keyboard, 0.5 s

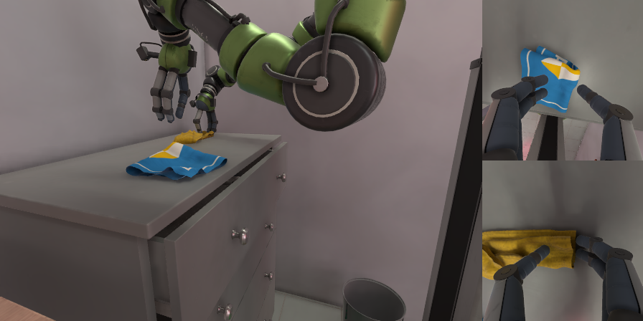R -147 128 992, -5 99 -9, 50 10 86, 40, tips 0 -29 145, 12 29 147, -12 28 147. L -152 27 559, -16 98 6, 22 -2 98, 45, tips 0 31 146, 12 -30 147, -12 -31 147. Base. Camera 328, 0 24 97, 100 2 0

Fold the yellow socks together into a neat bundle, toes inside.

R> a2 f1 s3 x17 thumb 0 7 0 index 0 -5 0 middle 0 -7 -1
